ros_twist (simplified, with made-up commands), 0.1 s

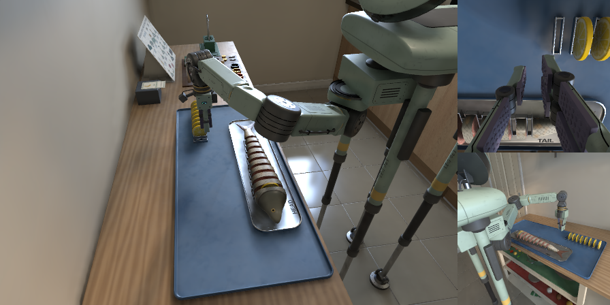R 683 -143 106, -1 0 -100, 0 -100 0, 18. Base. Camera 708 758 700, -9 -77 -63, -99 14 -2

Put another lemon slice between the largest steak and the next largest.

twist: {linear: {x: 0.099, y: -0.168, z: -0.002}, angular: {x: 0.00, y: 0.00, z: 0.00}}
gripper: {position: 0.018}
cmd_vel: {linear: {x: 0.000, y: 0.000}, angular: {z: 0.00}}
